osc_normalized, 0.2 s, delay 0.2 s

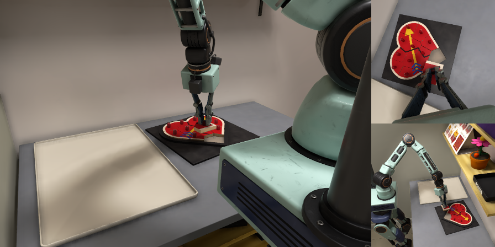R 498 -63 890, 18 -25 -95, -80 -61 1, 12. Base. Camera -178 370 1227, 80 -43 -41, -47 -88 2

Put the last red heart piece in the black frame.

[0.022, -0.111, -0.055, -0.007, -0.012, -0.398, 0.90, 0.000, 0.000, 0.000]
